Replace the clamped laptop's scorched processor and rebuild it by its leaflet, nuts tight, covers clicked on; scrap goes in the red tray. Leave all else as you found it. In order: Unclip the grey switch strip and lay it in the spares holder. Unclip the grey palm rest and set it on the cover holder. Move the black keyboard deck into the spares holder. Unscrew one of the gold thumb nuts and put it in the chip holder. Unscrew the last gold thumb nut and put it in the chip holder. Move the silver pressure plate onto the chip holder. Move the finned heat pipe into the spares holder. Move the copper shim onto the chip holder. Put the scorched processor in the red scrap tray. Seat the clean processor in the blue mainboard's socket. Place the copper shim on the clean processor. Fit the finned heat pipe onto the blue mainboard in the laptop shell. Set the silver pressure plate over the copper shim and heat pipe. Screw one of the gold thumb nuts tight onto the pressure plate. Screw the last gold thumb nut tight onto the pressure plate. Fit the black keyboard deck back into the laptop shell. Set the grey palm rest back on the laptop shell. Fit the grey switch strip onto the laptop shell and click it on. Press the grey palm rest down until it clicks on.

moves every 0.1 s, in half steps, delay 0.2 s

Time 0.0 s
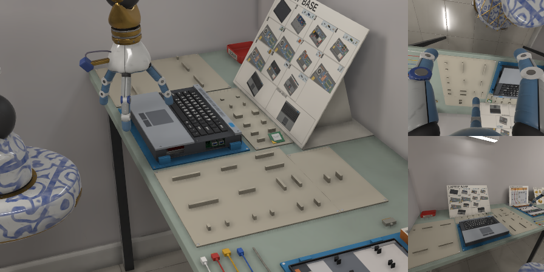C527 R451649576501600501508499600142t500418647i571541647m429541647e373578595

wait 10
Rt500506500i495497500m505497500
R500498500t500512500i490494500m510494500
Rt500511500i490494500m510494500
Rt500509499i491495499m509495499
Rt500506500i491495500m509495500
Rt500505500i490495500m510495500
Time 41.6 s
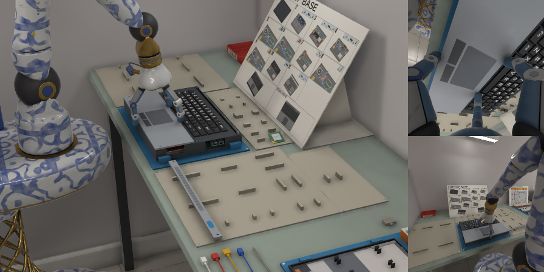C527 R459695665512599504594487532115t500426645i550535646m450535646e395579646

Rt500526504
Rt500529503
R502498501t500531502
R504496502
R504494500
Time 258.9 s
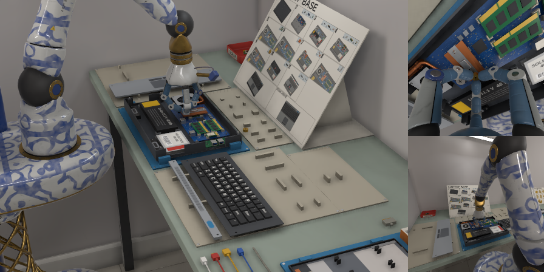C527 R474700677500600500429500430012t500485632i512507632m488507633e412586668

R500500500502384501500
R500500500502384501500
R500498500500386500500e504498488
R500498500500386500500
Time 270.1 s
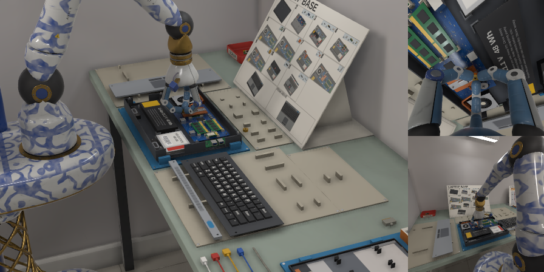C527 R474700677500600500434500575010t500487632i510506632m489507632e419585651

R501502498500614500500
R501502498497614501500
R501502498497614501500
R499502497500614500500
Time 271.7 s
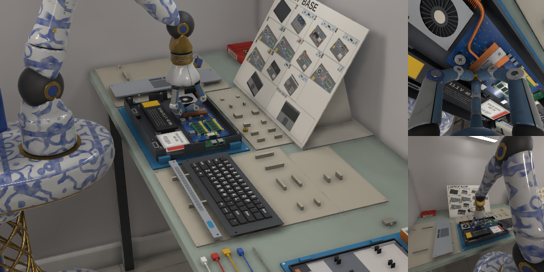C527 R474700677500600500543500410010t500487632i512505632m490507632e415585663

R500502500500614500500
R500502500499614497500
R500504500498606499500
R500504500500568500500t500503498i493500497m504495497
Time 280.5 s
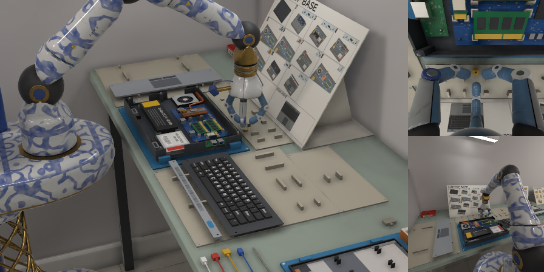C527 R516702660500600500519500598022t500481633i517510632m484510633e446602648

hold
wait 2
R500510500
R500520500
R502520501
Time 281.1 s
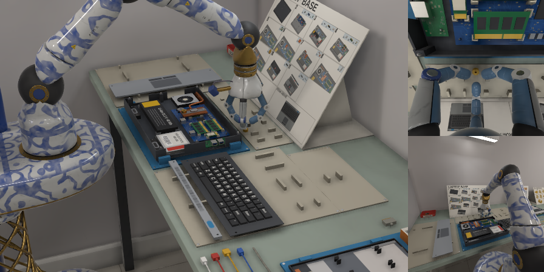C527 R516702660500600500519500598022t500481633i517510632m484510633e446602648

R500516500
hold
hold
R500500500
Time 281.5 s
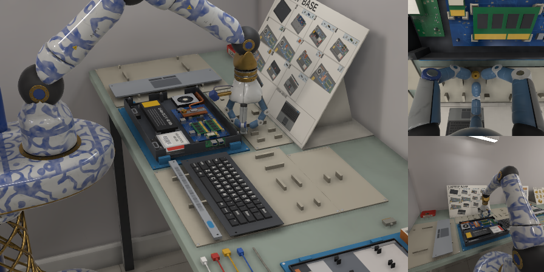C527 R516706660500600500519500598022t500481633i517510632m484510633e447603648

hold
Rt500503500i498499501m503498500
Rt500505500i496498501m504497500
Ri496498500m505497499
Rt500504500i495497500m505497500
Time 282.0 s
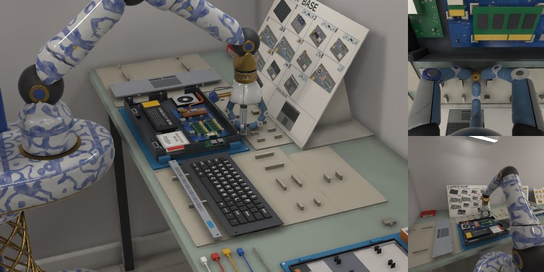C527 R516706660500600500519500598020t500483632i516509633m485509633e447603648

Rt500504500i495497500m504497500
Rt500504500i495497500m504497500
Rt500500499i498499498m502499498
Rt500502498i496498496m505497496
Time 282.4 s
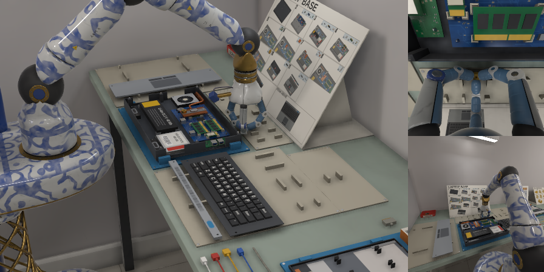C527 R516706660500600500519500598010t500487633i512507633m489506633e447603648

Rt500503497i495497495
Rt500503498i496498497
R500500500
hold
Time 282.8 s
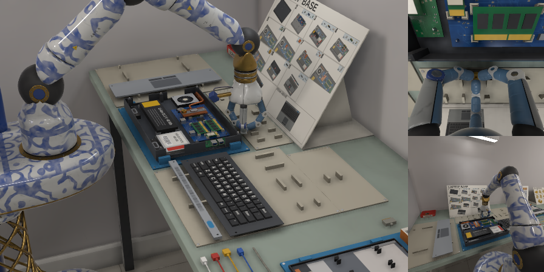C527 R516706660500600500519500598009t500487632i511506633m489506633e447603648

hold
R500480500
R499458502500496500500
R489442508500480500500
R479442516500460500500
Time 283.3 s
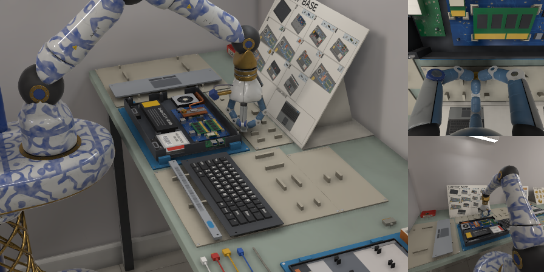C527 R516704660500600500519500598009t500487632i511506633m489506633e447603648

R465462525500436500500
R457486532500418500500t500503498i495497497m506498496
R453496535499412502500
R453498537499410502500
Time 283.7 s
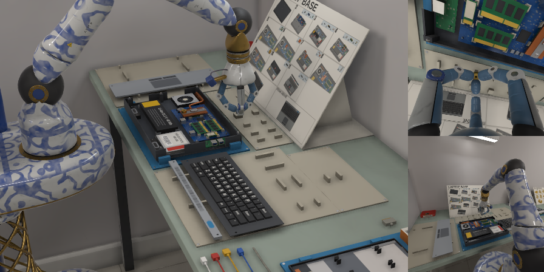C527 R510694664501600500483500598009t500487632i511506633m489506633e440597647

R453498537502410501500i495497496
R453500537502410501500
R453498535502410501500
R453498537500412500500
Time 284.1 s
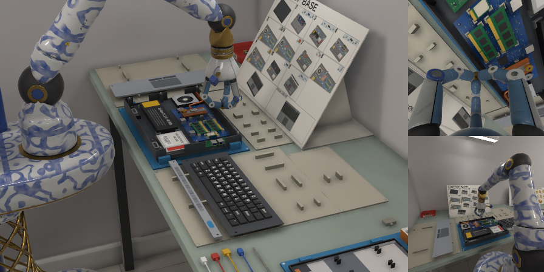C527 R500694672500600500425500566009t500487632i511506633m490506633e435593645

R456498534500418500500
R461500529502428501500
R473506518502448501500
R484510510500470500500
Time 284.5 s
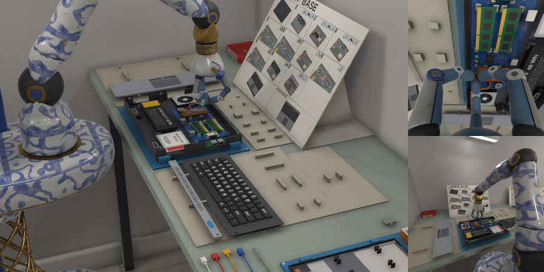C527 R490694679500600500400500508009t500487632i511506633m490506633e431590644

R495508506500488500500
Rt500502499i496498498m504498498
R500500500
Rm504498497
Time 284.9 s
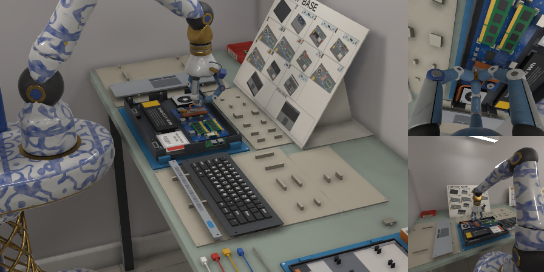C527 R487696681500600500401500488009t500487632i511506633m490506633e430590644

hold
hold
R500508500t500504497i494497495m506497495
R499516502t500506495i491495493m509496493
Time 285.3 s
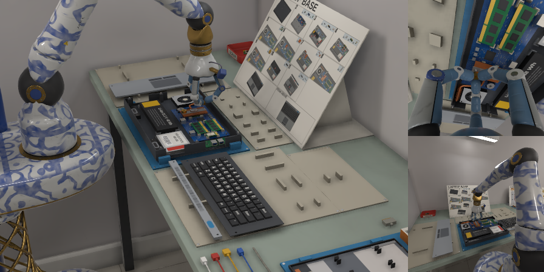C527 R487696681500600500401500489009t500487633i511506633m490506632e430590644

R499514502
R500510500t500506496m509495493
R500508500
R500508500
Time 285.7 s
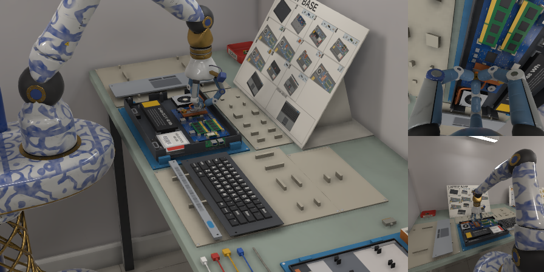C527 R487698681500600500401500489009t500487632i511506633m490506632e431590644

R500504500500502500500t500507495i490494493m511495492
R500504500500508500500t500508495i489494492m512494491
R500504500500524500500t500509494i488493491m513493490
R498504499501544503500
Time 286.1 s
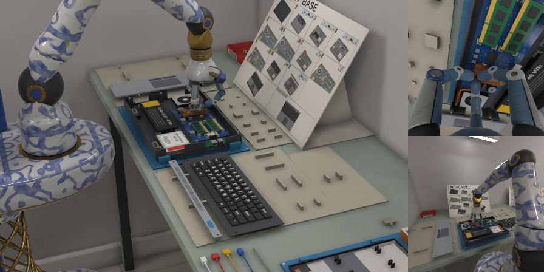C527 R487699681500600500401500490009t500487632i511506632m489506632e432591644

R498504499501574503500
R498506499499600502500
R498506499497612501500
R498506499499616502500
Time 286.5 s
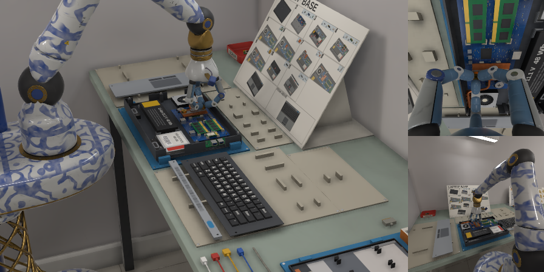C527 R487699682500600500405500531009t500487632i511506632m489506632e431590646

R498506499499616502500
R498506499499616502500
R498506499499616502500
R498506499499616502500
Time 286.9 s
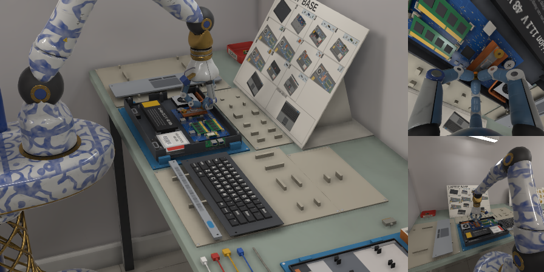C527 R487699682500600500461500592009t500487632i511506632m489506632e429590651

R498506499497616501500
R498506499497616501500
R497506501500616500500
R497506501500616500500
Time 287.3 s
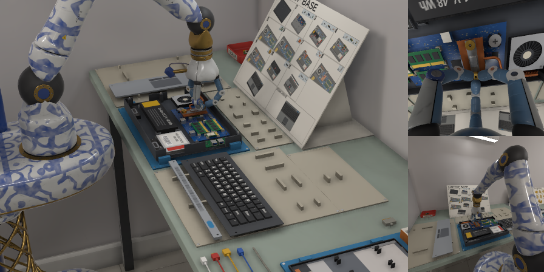C527 R487699682500600500544500590009t500487632i511506632m489506632e428590655

R497506501500616500500
R497506501499614502500
R497506501499614502500
R497506501498616499500
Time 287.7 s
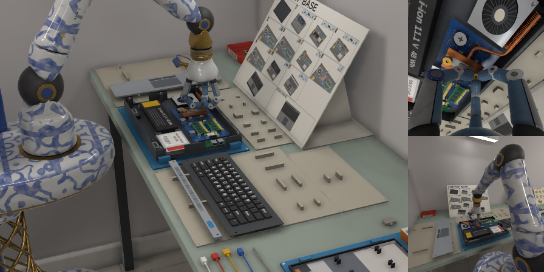C527 R487699682500600500597500526009t500487632i511506632m489506632e426589660

R497506501498616499500
R497506501500616500500
R499506502500616500500
R499506502498616499500
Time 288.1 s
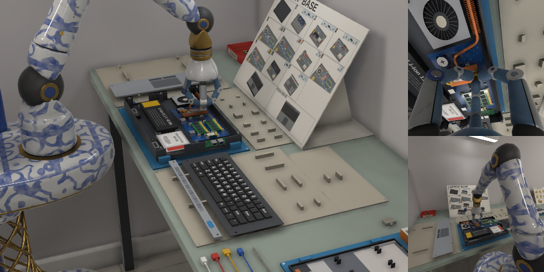C527 R487699682500600500583500444009t500487632i511506632m489506632e424590664

R499506502498614499500e491508536
R499506502500616500500
R499506502500616500500
R499506502498616499500
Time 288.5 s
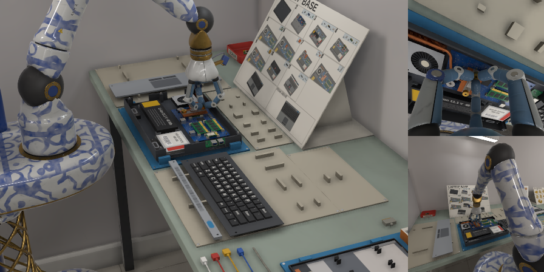C527 R487699682500600500513500401009t500487632i511506632m489506632e422591670

R499506502498616499500
R499506502498608499500
R500506500500568500500
hold
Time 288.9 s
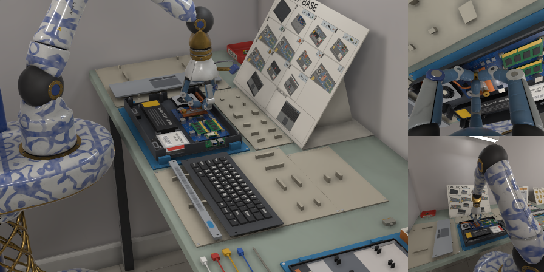C527 R487699682500600500434500425009t500487632i511506632m490506632e420593676

hold
hold
Rt500505497i494496496m507496495
R500506500499498502500t500499500i499500500m501500500
R500506500499484502500i501500500m499500500
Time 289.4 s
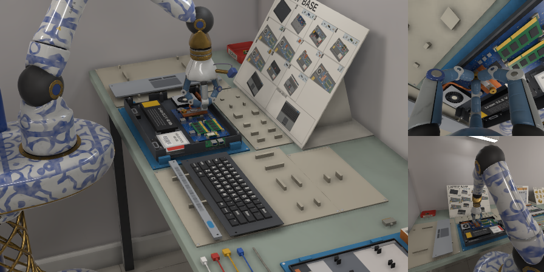C527 R487699682500600500420500440009t500487632i511506632m489506632e419593678

R499506502500464500500t500498500i502501500m498501500
R500506500500432500500t500497500i503501500
R500504500502402501500t500497500i503501501m497502501
R500502500502388501500i503502501m497502500
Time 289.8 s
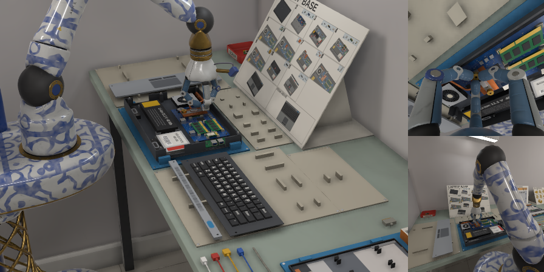C527 R487699682500600500433500426012t500486632i512507632m488506632e420593678

R500500500502384501500i503501501
R500500500500384500500i501501500m498502501
R500500500502384501500
R500500500501386503500
